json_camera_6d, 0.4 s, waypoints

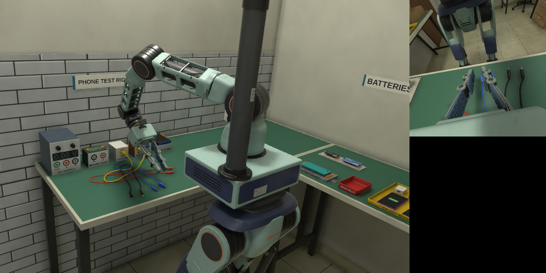R -175 116 1321, 51 80 -30, -71 20 -68, 21. Base. Camera 657, 8 -94 -34
{"arm": {"position": [-0.175, 0.116, 1.321], "rotation": [0.489, -0.562, -0.667, -0.705, 0.196, -0.681], "gripper": 0.021}, "base": [0.000, 0.000, 0.000]}

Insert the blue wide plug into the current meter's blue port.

{"arm": {"position": [-0.177, 0.180, 1.334], "rotation": [0.499, -0.564, -0.658, -0.689, 0.202, -0.696], "gripper": 0.021}, "base": [0.000, 0.000, 0.000]}
